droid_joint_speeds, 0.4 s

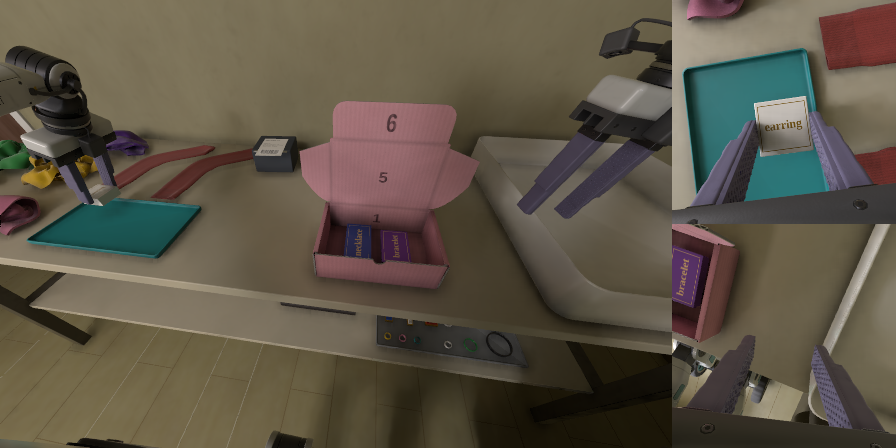R joints 114 51 -93 85 -67 101 -154, 483 -274 161, -1 17 -99, 20 -97 -17, 60. L joints 109 58 -111 53 -101 89 -98, 521 645 69, 1 38 -93, 100 -1 0, 53. Torso joints 194. Base. Head 9 43. Camera 153 13 389, 72 11 -68, 15 -99 0

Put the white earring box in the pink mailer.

[0.00, -0.01, 0.00, -0.01, 0.00, 0.00, 0.00, 0.53, 0.41, 0.28, -0.05, 1.17, 0.02, 0.19, 0.07, 0.62, 0.000, 0.000, 0.000, 0.000, 0.00, 0.00]
